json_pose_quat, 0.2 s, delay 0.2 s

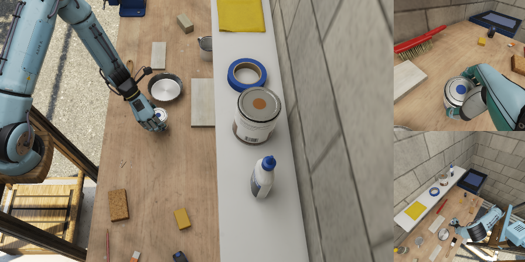R 576 204 74, 43 15 -89, 33 -94 0, 64, tips 15 8 125, 21 86 125, 4 88 125, -13 83 121, -27 83 109. Camera 710 -530 1263, 1 49 -87, 100 -1 1
{"arm": {"position": [0.576, 0.204, 0.074], "rotation": [0.039, -0.959, -0.162, -0.230], "gripper": 0.064, "thumb": [0.015, 0.008, 0.125], "index": [0.021, 0.086, 0.125], "middle": [0.004, 0.088, 0.125], "ring": [-0.013, 0.083, 0.121], "little": [-0.027, 0.083, 0.109]}}

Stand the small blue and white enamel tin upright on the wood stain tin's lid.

{"arm": {"position": [0.576, 0.203, 0.113], "rotation": [0.038, -0.959, -0.161, -0.230], "gripper": 0.049, "thumb": [0.017, 0.039, 0.120], "index": [0.020, 0.066, 0.123], "middle": [0.004, 0.077, 0.124], "ring": [-0.012, 0.079, 0.121], "little": [-0.028, 0.083, 0.109]}}
